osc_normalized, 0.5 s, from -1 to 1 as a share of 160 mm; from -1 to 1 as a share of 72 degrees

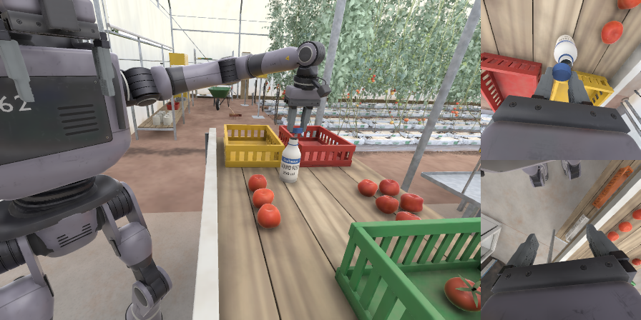R 279 18 310, 0 0 -100, 0 100 0, 94. L 425 547 184, -7 8 -99, -68 -73 -1, 32. Camera 700 -90 356, -56 72 -40, 78 63 4

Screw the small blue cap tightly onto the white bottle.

[0.000, 0.000, 0.000, 0.000, 0.000, 0.000, -1.00, -0.028, -0.021, -0.036, 0.000, 0.000, 0.000, 1.00]
